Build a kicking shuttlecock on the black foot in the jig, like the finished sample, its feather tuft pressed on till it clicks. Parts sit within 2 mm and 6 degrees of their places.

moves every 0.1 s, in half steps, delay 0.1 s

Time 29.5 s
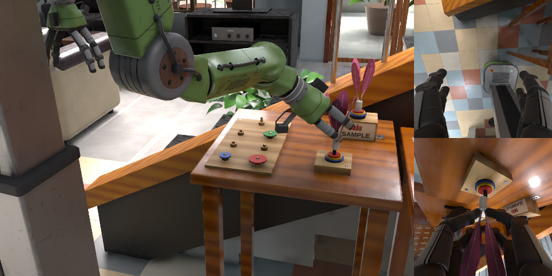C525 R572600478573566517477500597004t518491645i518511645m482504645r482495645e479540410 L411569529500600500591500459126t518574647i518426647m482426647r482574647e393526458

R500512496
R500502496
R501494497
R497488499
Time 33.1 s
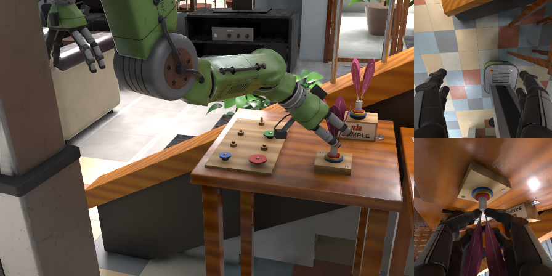C525 R571604479572568517477499597003t517491645i518510644m482504645r482495645e480541411 L412569530500600500591500459126t518574647i518426647m482426647r482574647e393527458

R500492496
R499490498
hold
hold
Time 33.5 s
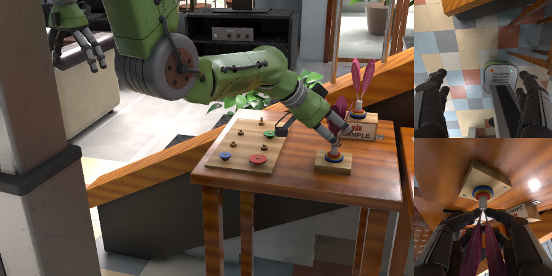C525 R571603479571568517477500597004t518491645i518511644m482503645r482495645e479541411 L412569530500600500591500459126t518574647i518426647m482426647r482574647e393526458

R499498498t500531480i500458469m500458465r500541466
Rt500526485i500464477m500464473r500535474
Rt500524486i500466479m500466476r500533477
Rt500521488i500470483m500470480r500529481
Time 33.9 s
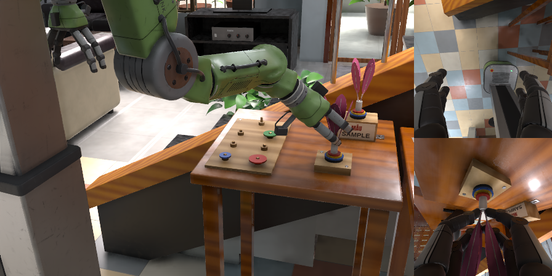C525 R571603479571568517477500597004t518491645i518511644m482504645r482495645e479540411 L412569530500600500591500459126t518574647i518426647m482426647r482574647e393526458

R499502498t500510496i500487495m500486494r500513494
R499504498t500500499i500499500m500499500r500501500
R499504498t500499500i500501500m500501500r500499500
R499502498t500499499i500501499m500501499r500499499
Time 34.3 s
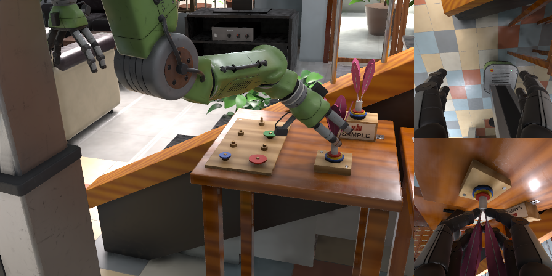C525 R571603479571568517477500597006t518489646i518511645m482505646r482493646e479540411 L412569530500600500591500459126t518574647i518426647m482426647r482574647e393526458

R499502498t500499499i500502499m500501499r500499499
Rt500496500i500504500m500504500r500496500
Rt500488501i500512501m500515501r500487501
Rt501482501i500519502m500521501r500481501
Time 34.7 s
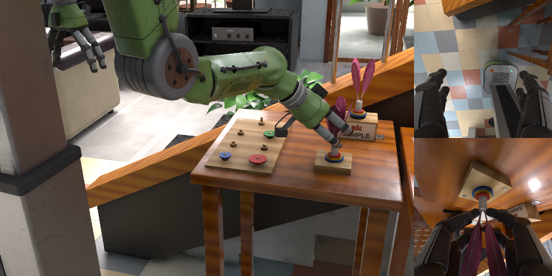C525 R571604479571568517477500597011t518487645i518514645m482507646r482491646e479541411 L412569530500600500591500459126t518574647i518426647m482426647r482574647e393526458

Rt501481501i500521502m500524501r500478501
Rt500482500i500520501m500522500r500479500
Rt500486500i500516500m500518500r500482500
R491498496t500492500i500509500
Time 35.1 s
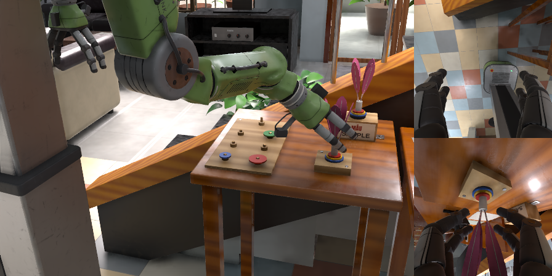C525 R571604479571568517477500597054t519465647i518535647m482531647r482469647e479541411 L412569530500600500591500459126t518574647i518426647m482426647r482574647e393526458

R474498493i500503500m500507500
R454496487t500499500
R434492483
R423482480
